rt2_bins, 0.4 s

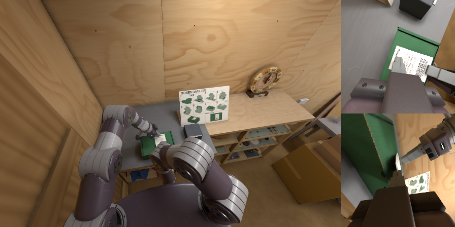R 431 -37 998, 97 4 -22, 22 0 98, 0. L 527 -22 1007, 10 -46 -88, -98 -22 0, 0. Base. Camera 21 -15 1795, 65 -13 -75, -19 -98 0

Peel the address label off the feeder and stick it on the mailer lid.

0 127 129 127 128 128 128 255 127 128 123 128 128 128 255 128 128 128
